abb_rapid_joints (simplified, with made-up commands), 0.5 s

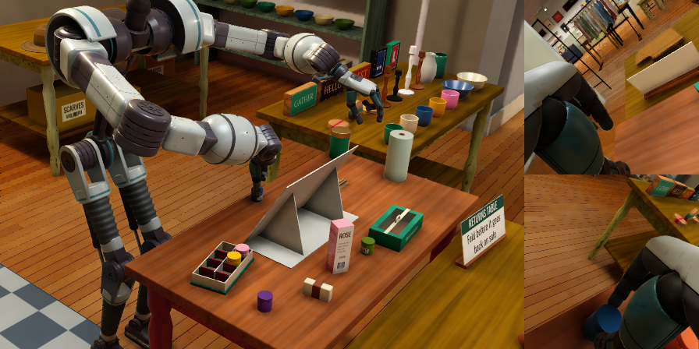R joints 101 24 -107 104 111 -45 -56, 490 136 47, -2 4 -100, -53 85 4, 21, tips 22 29 153, 23 86 155, 8 54 93. L joints 43 73 -22 121 32 -67 50, 690 471 253, 30 17 -94, -93 -16 -32, 29, tips 21 -24 153, 22 -92 155, 9 -54 93. Torso joints 509. Base. Camera 1599 -1420 1039, -52 73 -44, 80 60 6
T_ROB_R: MoveAbsJ [101.1,23.6,-107.2,104.4,110.8,-44.5,-56.3], v10, fine, tool0;
T_ROB_R: g_MoveTo 20.5;
T_ROB_R: Set_thumb [21.5,29.0,153.1];
T_ROB_R: Set_index [22.7,85.7,154.9];
T_ROB_R: Set_middle [8.5,54.1,93.1];
T_ROB_L: MoveAbsJ [42.8,72.9,-21.6,120.7,32.3,-66.6,50.2], v10, fine, tool0;
T_ROB_L: g_MoveTo 28.7;
T_ROB_L: Set_thumb [21.2,-24.2,153.4];
T_ROB_L: Set_index [21.6,-92.2,154.7];
T_ROB_L: Set_middle [8.8,-54.3,93.1];
Set_torso [509.2];
Set_base [0.0,0.0,0.0];

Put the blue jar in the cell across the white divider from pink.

T_ROB_R: MoveAbsJ [101.7,23.9,-106.7,105.1,110.9,-44.9,-55.3], v30, fine, tool0;
T_ROB_R: g_MoveTo 2.9;
T_ROB_R: Set_thumb [22.5,41.0,151.0];
T_ROB_R: Set_index [24.6,74.3,152.8];
T_ROB_R: Set_middle [8.6,54.2,85.5];
T_ROB_L: Set_thumb [21.2,-24.0,153.5];
T_ROB_L: Set_index [21.4,-92.1,154.7];
T_ROB_L: Set_middle [8.5,-54.6,92.7];
Set_base [-0.2,0.2,0.0];
